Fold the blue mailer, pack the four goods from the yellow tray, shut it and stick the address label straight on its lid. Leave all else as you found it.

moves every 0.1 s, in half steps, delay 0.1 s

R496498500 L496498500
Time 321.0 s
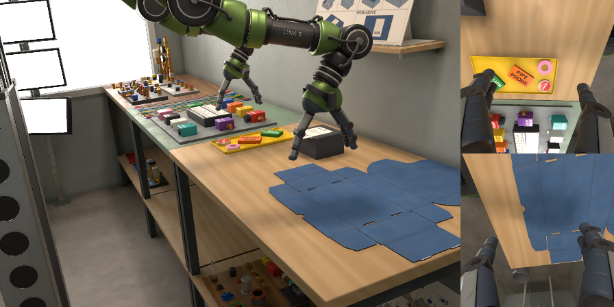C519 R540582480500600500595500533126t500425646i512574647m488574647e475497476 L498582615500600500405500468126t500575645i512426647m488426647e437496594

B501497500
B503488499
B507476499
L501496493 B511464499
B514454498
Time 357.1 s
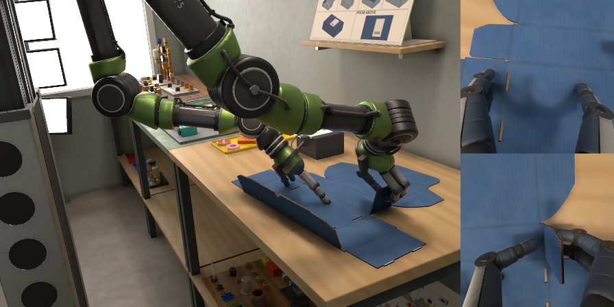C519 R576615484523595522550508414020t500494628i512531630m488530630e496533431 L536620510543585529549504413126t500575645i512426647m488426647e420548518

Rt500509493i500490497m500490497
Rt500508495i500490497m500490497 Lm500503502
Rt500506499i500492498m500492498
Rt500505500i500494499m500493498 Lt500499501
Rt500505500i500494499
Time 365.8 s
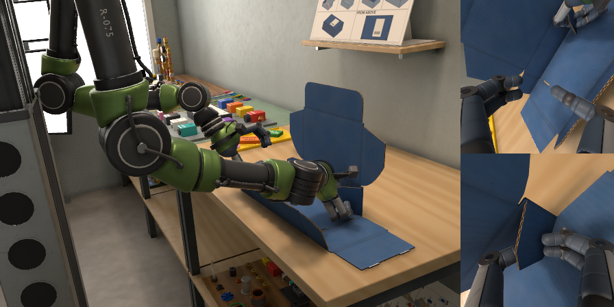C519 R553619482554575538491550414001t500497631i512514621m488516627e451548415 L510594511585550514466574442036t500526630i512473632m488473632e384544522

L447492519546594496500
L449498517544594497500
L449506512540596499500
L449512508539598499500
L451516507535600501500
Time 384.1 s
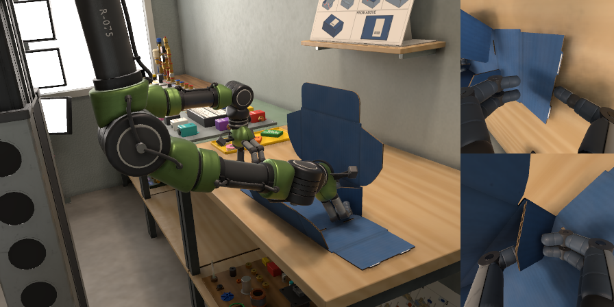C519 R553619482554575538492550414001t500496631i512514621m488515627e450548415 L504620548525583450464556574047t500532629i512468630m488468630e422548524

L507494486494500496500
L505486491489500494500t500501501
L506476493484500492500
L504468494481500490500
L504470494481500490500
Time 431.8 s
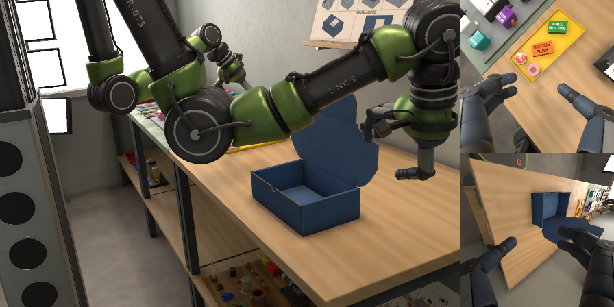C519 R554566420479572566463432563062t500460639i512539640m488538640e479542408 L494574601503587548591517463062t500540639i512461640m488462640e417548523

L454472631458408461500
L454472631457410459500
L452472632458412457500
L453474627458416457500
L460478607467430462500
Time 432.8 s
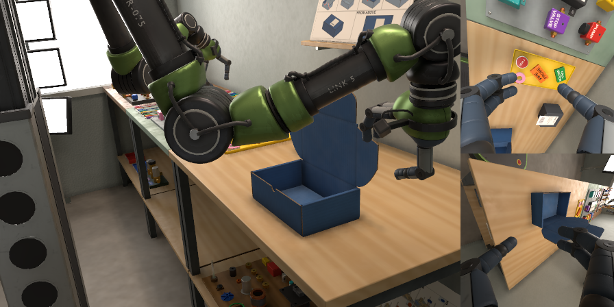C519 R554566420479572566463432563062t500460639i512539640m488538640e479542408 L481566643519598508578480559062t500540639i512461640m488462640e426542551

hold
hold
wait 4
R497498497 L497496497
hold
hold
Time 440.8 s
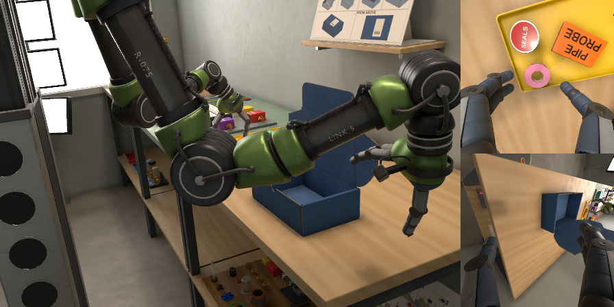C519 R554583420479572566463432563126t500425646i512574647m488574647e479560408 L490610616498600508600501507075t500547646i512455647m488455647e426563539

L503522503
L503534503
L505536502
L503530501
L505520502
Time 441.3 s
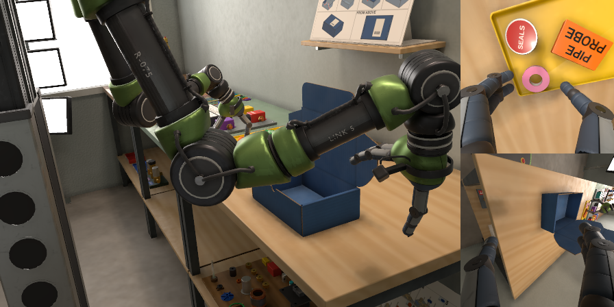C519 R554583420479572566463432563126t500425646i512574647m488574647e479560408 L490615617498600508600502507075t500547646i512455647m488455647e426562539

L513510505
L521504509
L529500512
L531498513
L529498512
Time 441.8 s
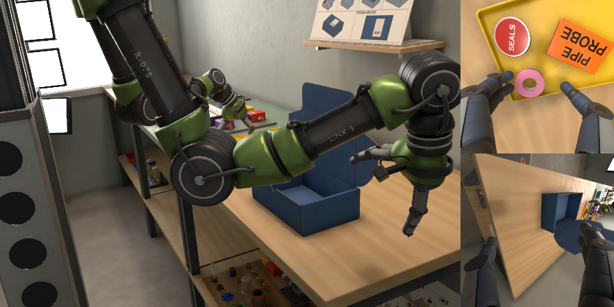C519 R554583420479572566463432563126t500425646i512574647m488574647e479560408 L493617618498600508600501507075t500547646i512455647m488455647e428562541

L521496509
L505486502
L490476496
L478466489
L476464488
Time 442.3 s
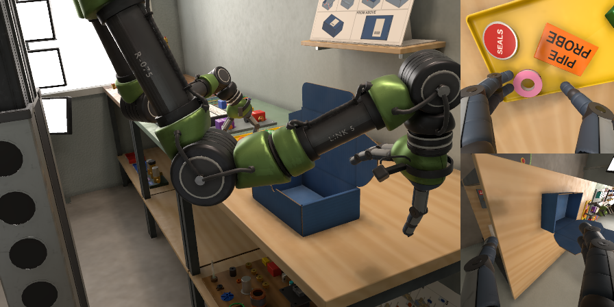C519 R554583420479572566463432563126t500425646i512574647m488574647e479560408 L497616620498600508600501507075t500547646i512455647m488454647e430561543

L479468491
L484476493
hold
hold
hold
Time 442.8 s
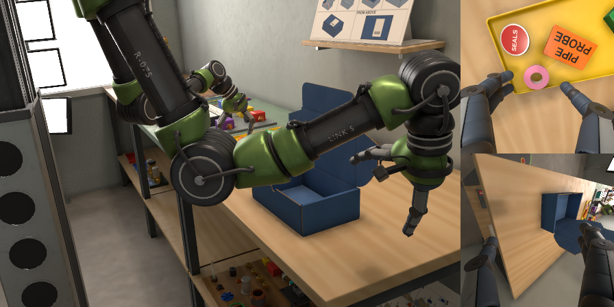C519 R554583420479572566463432563126t500425646i512574647m488574647e479560408 L493611618498600508600501507075t500547646i512455647m488454647e428562541

hold
L497510497t500496500i500505500m500505500
L497522497
L496536495t500495500m500505500
L497544497t500495500i500505500m500505500
L497542497t500495500i500505500m500505500
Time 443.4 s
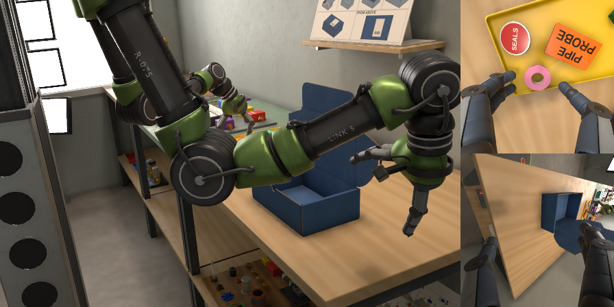C519 R554583420479572566463432563126t500425646i512574647m488574647e479560408 L493613618498600508600502507067t500543646i512459647m488459647e428562541

L499534498t500495500i500505500m500505500
L499522498t500495500i500505500m500505500
Lt500495500i500505500m500505500
Lt500495500i500505500m500505500
Lt500495500i500505500m500505500
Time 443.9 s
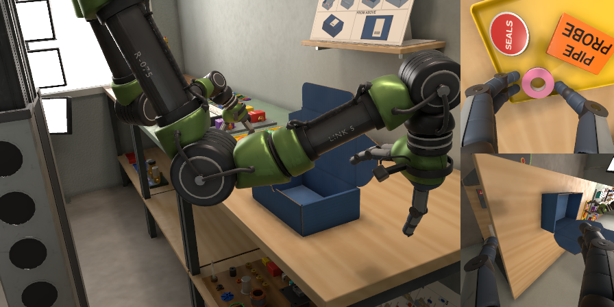C519 R554583420479572566463432563126t500425646i512574647m488574647e479560408 L493620617498600508600501507054t500536646i512465647m488465647e428562540

Lt500495500i500506500m500505500
Lt500495500i500506500m500505500
Lt500499500i500501500m500501500
Lt500496499i500502499m500502500
Lt500492498i500505498m500504499
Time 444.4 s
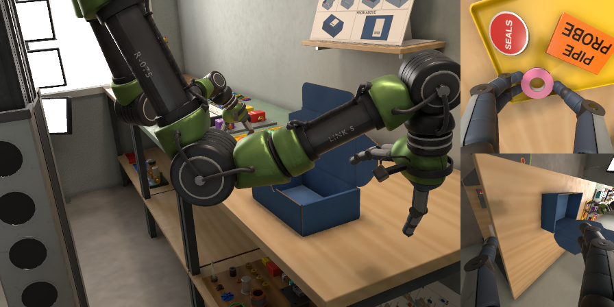C519 R554583420479572566463432563126t500425646i512574647m488574647e479560408 L493619617498600508600501507046t500533646i512470647m488470647e428562540

Lt500490497i500508498m500506498
L498494501t500491498
L498482501m500507499
L498456501
L498434501
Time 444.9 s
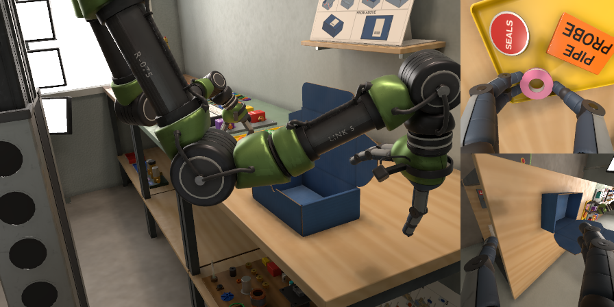C519 R554583420479572566463432563126t500425646i512574647m488574647e479560408 L493619617498600508600502507043t500530645i512471646m488470646e428562540

L497430499
L497440499
L497456499
L498472501
L500484500
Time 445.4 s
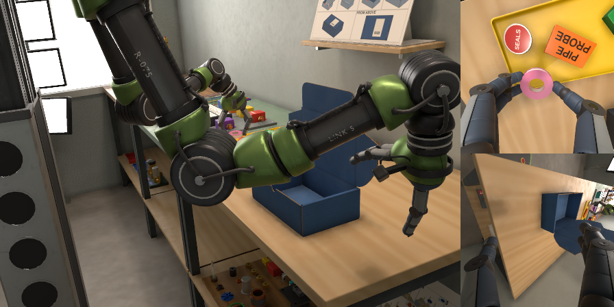C519 R554583420479572566463432563126t500425646i512574647m488574647e479560408 L493608618498600508600501507043t500530645i512471646m488470646e428562541

hold
L499496498
hold
L497498499
hold
L498496496500502500500
L501488476500512500500
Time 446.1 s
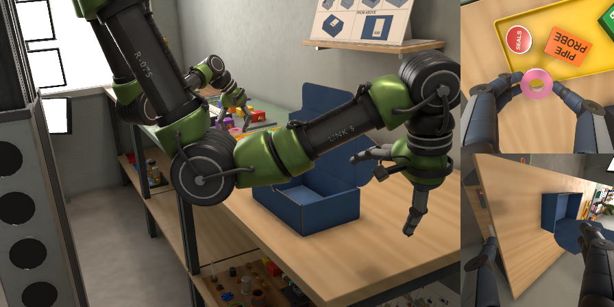C519 R554583420479572566463432563126t500425646i512574647m488574647e479560408 L493606618498600508600501507043t500530645i512471646m488470646e428562541

L505474448500524500500
L510456409498542501500
L515444379498558501500
L516444355498570501500
L518454343498576501500
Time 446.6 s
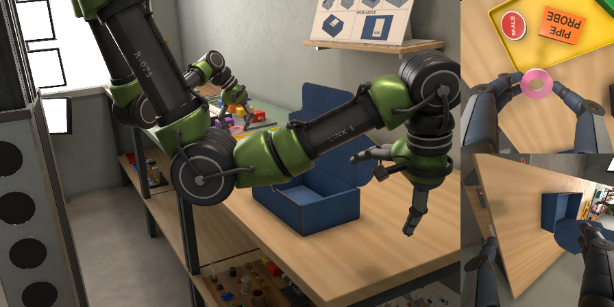C519 R554583420479572566463432563126t500425646i512574647m488574647e479560408 L494601607499600508599502489043t500530645i512471646m488470646e426563536

L519468335498578501500
L519482330498578501500
L520488328497580499500
L520492328497580499500
L520492328497580499500
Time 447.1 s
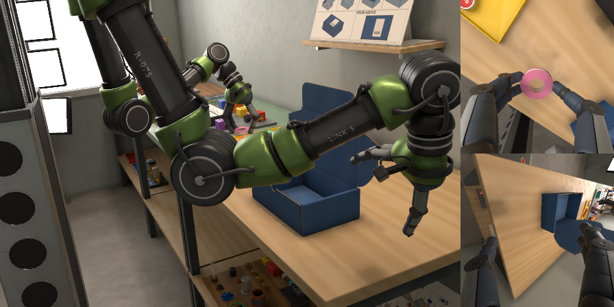C519 R554583420479572566463432563126t500425646i512574647m488574647e479560408 L498595575503600508581502442043t500530645i512471646m488470646e421565526

L522494327499578498500
L530494330498566496500
L540496333497548499500
L550496337497530499500
L558498340
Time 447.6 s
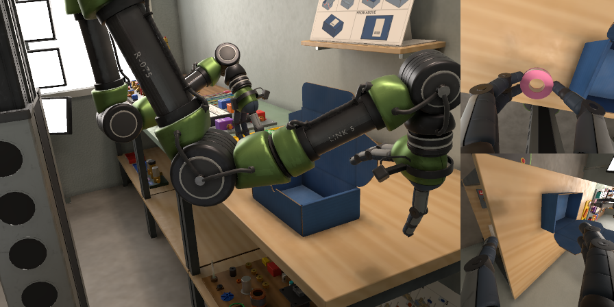C519 R554583420479572566463432563126t500425646i512574647m488574647e479560408 L505593539507600506543502410043t500530645i512471646m488470646e418565521

L561500343
L563504349
L561514354
L558528362
L551550382
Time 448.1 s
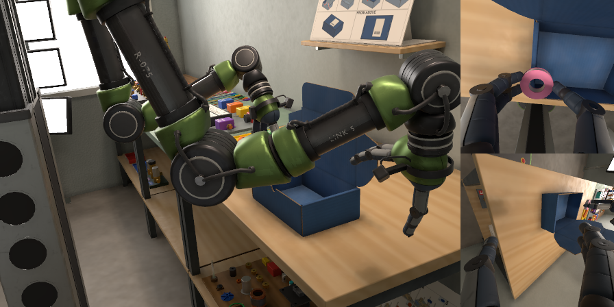C519 R554583420479572566463432563126t500425646i512574647m488574647e479560408 L516594510507600505539502408043t500530645i512471646m488470646e424565519

L540572403
L525592436
L515602462
L506596482
L502580495
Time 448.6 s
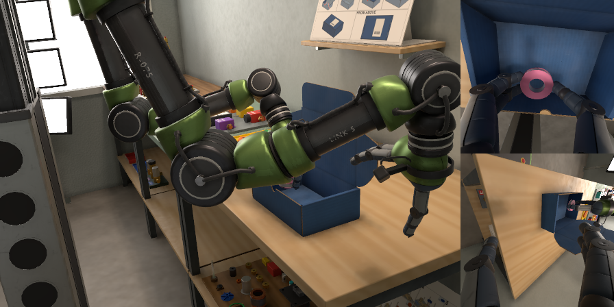C519 R554583420479572566463432563126t500425646i512574647m488574647e479560408 L523607495507600505539502408043t500530645i512471646m488470646e427564517

L499556498
L500536500
L498520501
hold
hold
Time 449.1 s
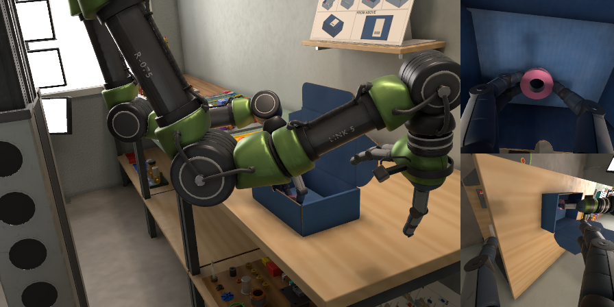C519 R554583420479572566463432563126t500425646i512574647m488574647e479560408 L523619494507600505539501408043t500530645i512471646m488470646e426565517

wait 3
Lt500494499i500505499m500506499
Lt500498500i500502500m500502500
Lt500501500i500499500m500499500
Lt500502500i500498500m500498500
Lt500503500i500497500m500496500
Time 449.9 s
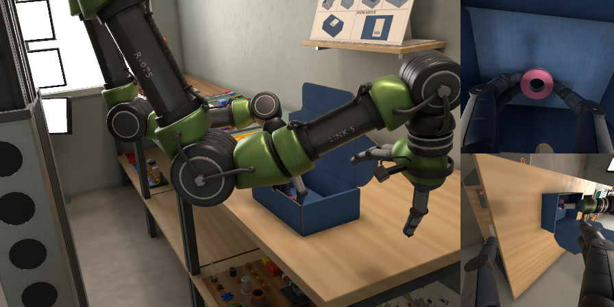C519 R554583420479572566463432563126t500425646i512574647m488574647e479560408 L523620494507600505539501408045t500532645i512470647m488469647e426565517

Lt500504500i500496500m500496500
Lt500512500i500488500m500488500
Lt500519500i500480500m500481500
Lt500520500i500479500m500480500
hold
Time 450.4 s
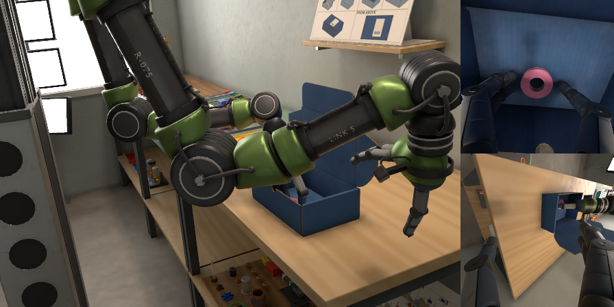C519 R554583420479572566463432563126t500425646i512574647m488574647e479560408 L523619494507600505539501408075t500547645i512455647m488455647e426565517

hold
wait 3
L498496501
L498484501
L498466501
L496434502
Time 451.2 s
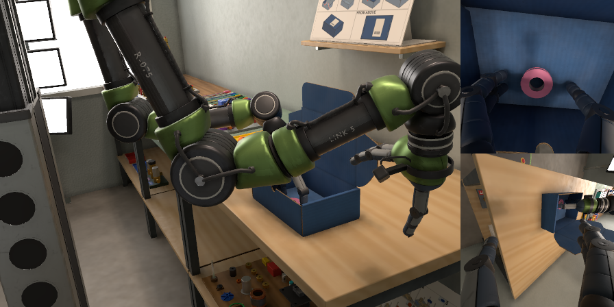C519 R554583420479572566463432563126t500425646i512574647m488574647e479560408 L523619494507600505539501408095t500556645i512445647m488445647e426565517

L495406509
L487390527
L476386551
L461406583
L449430612
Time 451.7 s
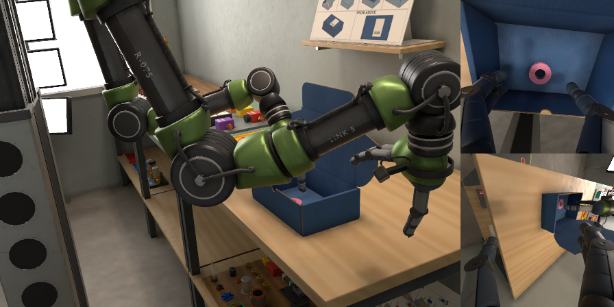C519 R554583420479572566463432563126t500425646i512574647m488574647e479560408 L522603497508600504539501408095t500556645i512445647m488445647e426565518

L438458633
L434476644
L431488649
L434496650
L443502651501496497500
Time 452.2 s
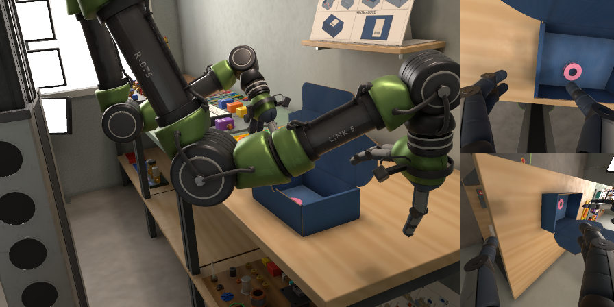C519 R554583420479572566463432563126t500425646i512574647m488574647e479560408 L510593524508600504539501408095t500556645i512444647m488445647e419565520

L456504652502492495500
L481508655504486488500
L505510656506480482500
L524510659509476479500
L533510659511474478500
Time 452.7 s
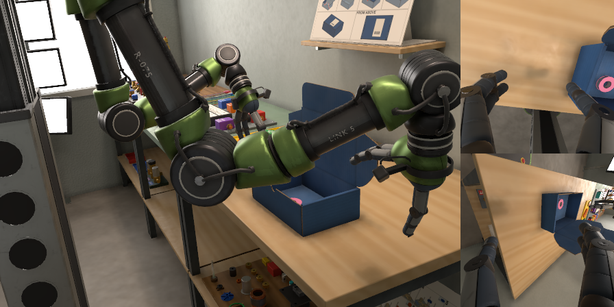C519 R554583420479572566463432563126t500425646i512574647m488574647e479560408 L505594551513599505544499410095t500556645i512444647m488445647e419565522

L535510659512472478500
L537510658515470479500
L537510658516470481500
L537510658518470482500
L537510658521470483500
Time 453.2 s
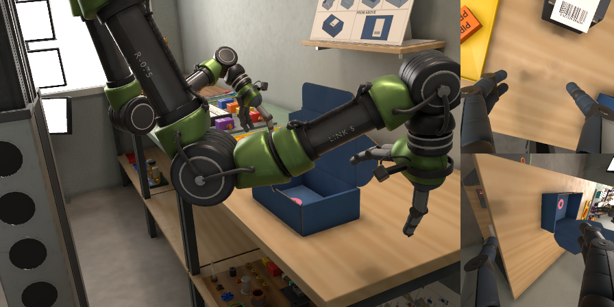C519 R554583420479572566463432563126t500425646i512574647m488574647e479560408 L513596584525595517561498421095t500556645i512444647m488445647e427563533

L538512657522470485500
L538510657523470486500
L538512657525470488500
L538518655526470489500
L537526653527470493500
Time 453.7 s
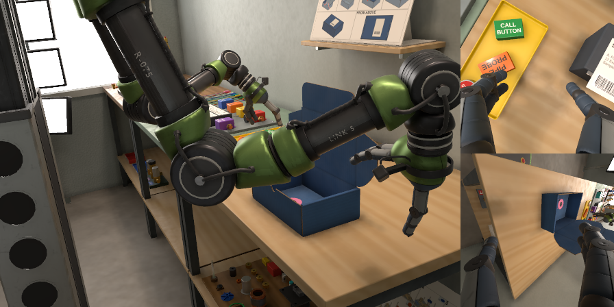C519 R554583420479572566463432563126t500425646i512574647m488574647e479560408 L521598612529590533574500433095t500556645i512444647m488445647e434560542

L535542648524472495500
L532554641523476497500
L524552616
L517542588
L510528556
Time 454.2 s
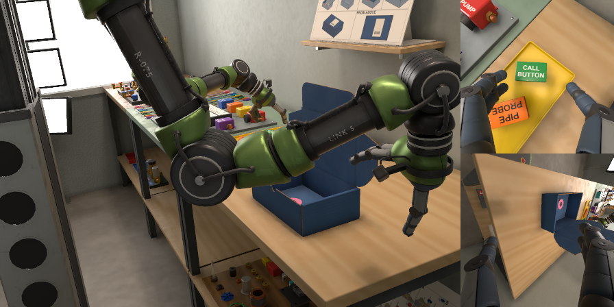C519 R554583420479572566463432563126t500425646i512574647m488574647e479560408 L528607642525583551585507448095t500556645i512444647m488445647e445551558

L505516534502498499500
hold
hold
L498500501
hold
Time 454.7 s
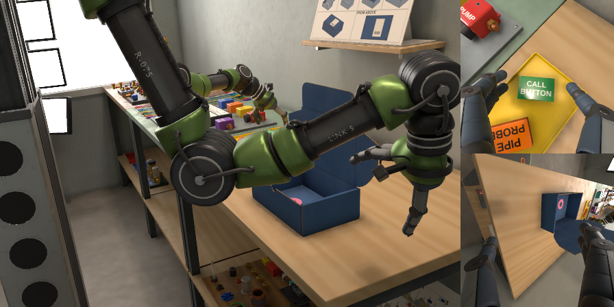C519 R554583420479572566463432563126t500425646i512574647m488574647e479560408 L529610649524582552586507449095t500557645i512444647m488445647e447548562

hold
hold
L497510499t500495500i500504500m500504500
L497522499500502500500t500494500m500505500
L495536498i500504500
L496542500t500494500i500505500m500505500
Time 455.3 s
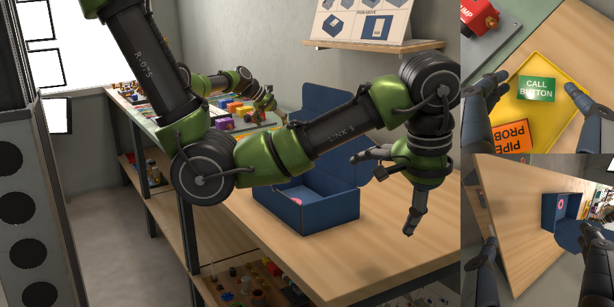C519 R554583420479572566463432563126t500425646i512574647m488574647e479560408 L529612649525582552585507448087t500552645i512447647m488448647e447548562

L495542498t500494500m500505500
L497534497t500494500i500505500m500505500
L497522497t500495500i500505500m500505500
Lt500495500i500505500m500505500
Lt500495500i500505500m500505500
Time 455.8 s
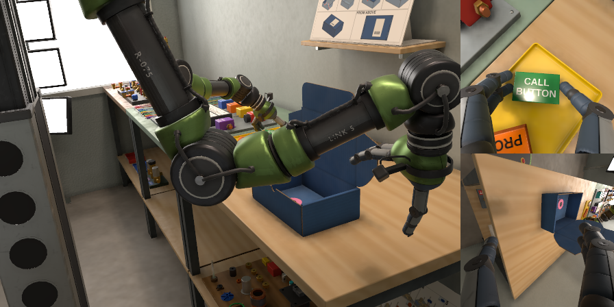C519 R554583420479572566463432563126t500425646i512574647m488574647e479560408 L528619649525582552585507448074t500545645i512454647m488454647e448546564

Lt500500501i500505500m500501500
Lt500501500i500505500
Li500505500
Li500505500
Li500505500
Li500505500
Lt500499500i500501500
L499494498t500495500i500503499m500504500
L499482498t500491500i500506499m500506500
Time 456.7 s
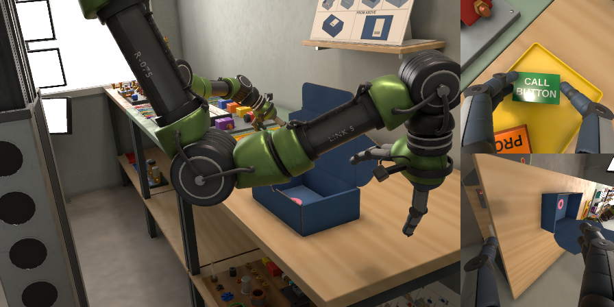C519 R554583420479572566463432563126t500425646i512574647m488574647e479560408 L528619649525582552585507448069t500545645i512462647m488455647e448546564

L499456498t500490500i500507499m500508500
L498434501t500491499i500508499m500507500
L497428499t500491499i500509499m500507500
L497438499
L497454499
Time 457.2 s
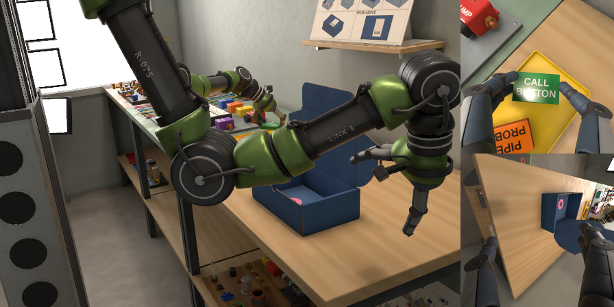C519 R554583420479572566463432563126t500425646i512574647m488574647e479560408 L528610649525582552585507448066t500543645i512462647m488456647e447548562

L497470499
hold
hold
hold
hold
L496488476500506500500
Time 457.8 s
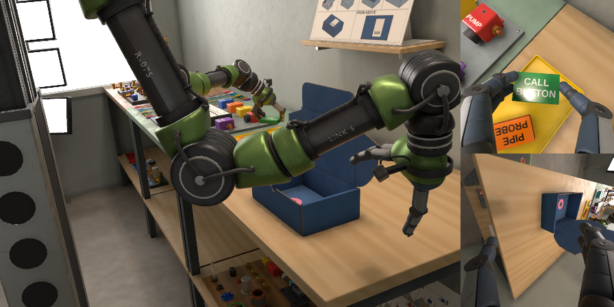C519 R554583420479572566463432563126t500425646i512574647m488574647e479560408 L528606649525582552585507448066t500543645i512462647m488456647e446549561

L493480447499510498500
L487466406499518498500
L482454376501524497500
L479448353501528497500
L478450340499530498500
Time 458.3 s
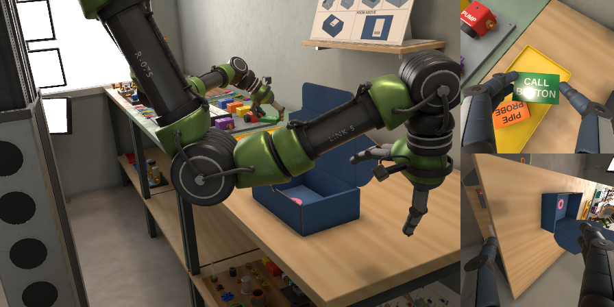C519 R554583420479572566463432563126t500425646i512574647m488574647e479560408 L526600632531582549579506439066t500543645i512462647m488456647e439557549

L476462337499530498500
L477474332500530500500
L477486332500530500500
L478490330500530500500
L478494330500530500500
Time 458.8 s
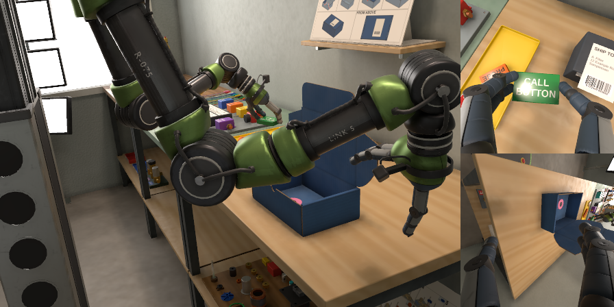C519 R554583420479572566463432563126t500425646i512574647m488574647e479560408 L522595603540581543567506426066t500543645i512462647m488456647e429563535

L476494330500528500500
L476496330500528500500
L476496330498528501500
L479496332498530501500
L481496333500528500500
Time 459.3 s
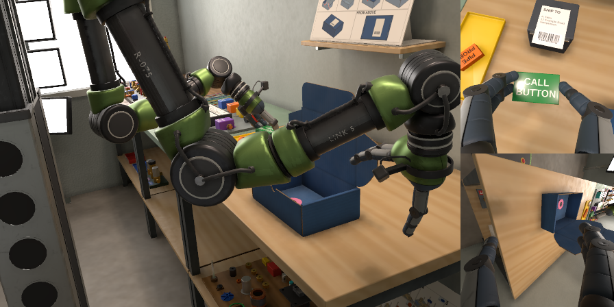C519 R554583420479572566463432563126t500425646i512574647m488574647e479560408 L518594570547581535552507415066t500543645i512462647m488456647e414565520

L495496336500524500500
L514496339500516500500
L537496342
L551498345500506500500
L559500348
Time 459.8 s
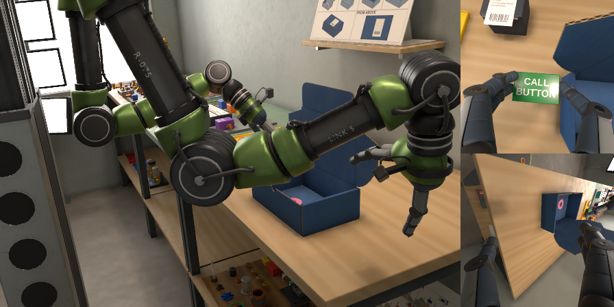C519 R554583420479572566463432563126t500425646i512574647m488574647e479560408 L520593538550581529541508409066t500543645i512462647m488456647e403565516

L562504351
L560512357
L557524364
L547546383
L538568407
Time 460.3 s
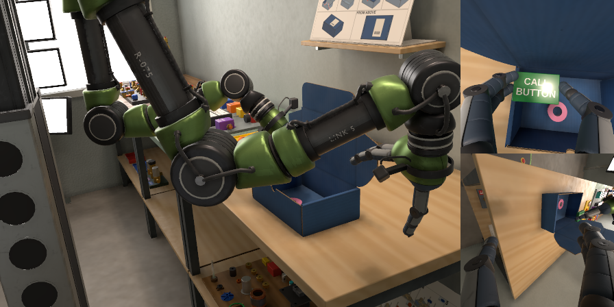C519 R554583420479572566463432563126t500425646i512574647m488574647e479560408 L532596510550581529540508409066t500543645i512462647m488456647e411565519

L526590437
L513600464
L506592482
L500576494
L497554499
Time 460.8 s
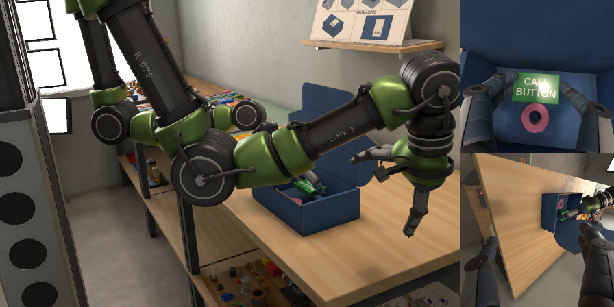C519 R554583420479572566463432563126t500425646i512574647m488574647e479560408 L536613499550581529540508409066t500543645i512462647m488456647e416565518

L497534499
L498518501
hold
hold
hold
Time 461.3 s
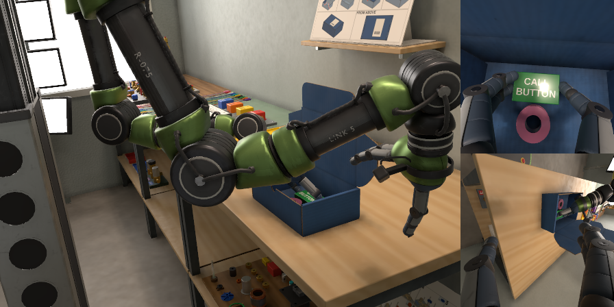C519 R554583420479572566463432563126t500425646i512574647m488574647e479560408 L536619499551581528539508408066t500543645i512462647m488456647e417565518

hold
Lt500496500i500505500m500504500
Lt500501500i500500499m500500501
Lt500502500i500498500m500498500
Lt500503500i500497500m500497500
Lt500503500i500496500m500496499
Lt500507500i500488500m500493500
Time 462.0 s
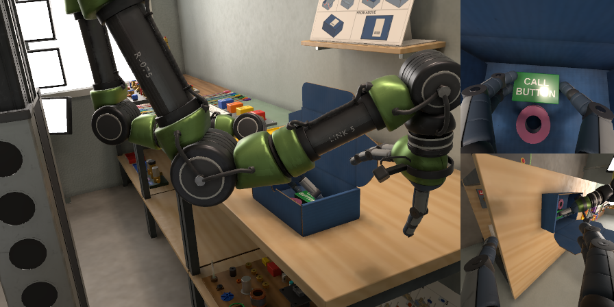C519 R554583420479572566463432563126t500425646i512574647m488574647e479560408 L536619499551581528539508408072t500546645i512460647m488453647e417565518

Lt500515500i500481500m500485500
Lt500515500i500481500m500486500
Lt500511500m500492500
hold
hold
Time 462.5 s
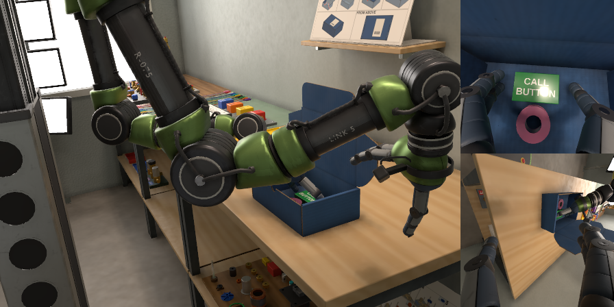C519 R554583420479572566463432563126t500425646i512574647m488574647e479560408 L536619499551581528539508408106t500562645i512439647m488439647e417565518

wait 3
L498490501
L498476501
L497448503
L496418506
L489396520
L479386543
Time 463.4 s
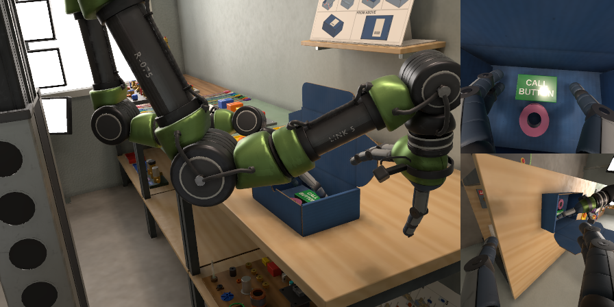C519 R554583420479572566463432563126t500425646i512574647m488574647e479560408 L536613499551581528539507408106t500562645i512439647m488439647e416565518

L464398575
L451422607
L441450630
L434470644
L431484649
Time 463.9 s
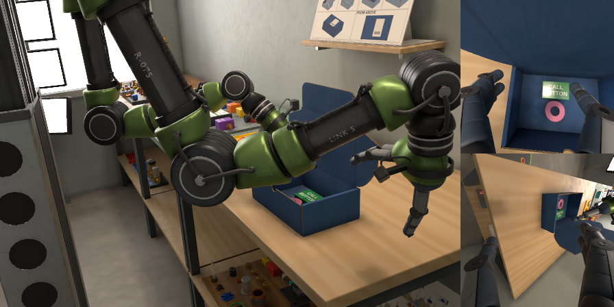C519 R554583420479572566463431563126t500425646i512574647m488574647e479560408 L530595514551582528539507408106t500562645i512439647m488439647e410565519

L430492652
L435498652500494500500
L442504653500486500500
L451508654500474500500
L463510658499460503500
